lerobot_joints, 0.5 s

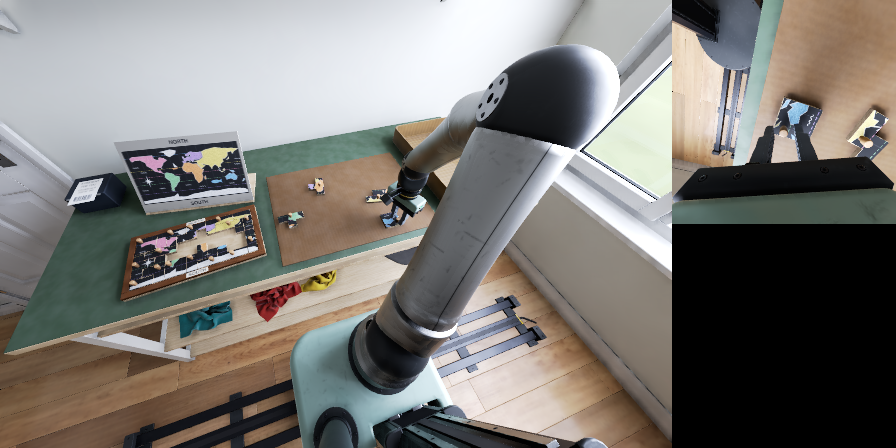R joints 53 21 24 124 -14 38 -130, 386 -211 35, 0 0 -100, 93 37 0, 28. Torso joints 469. Base. Camera 3 128 631, 57 -18 -80, -30 -95 0
{"j1.pos": 52.7, "j2.pos": 20.8, "j3.pos": 24.5, "j4.pos": 124.3, "j5.pos": -14.1, "j6.pos": 37.5, "j7.pos": -129.9, "grip.pos": 25, "t1.pos": 468.7, "forward.pos": 0.0, "left.pos": 0.0, "turn_left.pos": 0.0}

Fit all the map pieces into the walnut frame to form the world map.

{"j1.pos": 52.6, "j2.pos": 21.1, "j3.pos": 24.4, "j4.pos": 124.6, "j5.pos": -14.5, "j6.pos": 37.0, "j7.pos": -130.0, "grip.pos": 0, "t1.pos": 468.7, "forward.pos": 0.0, "left.pos": 0.1, "turn_left.pos": 0.0}
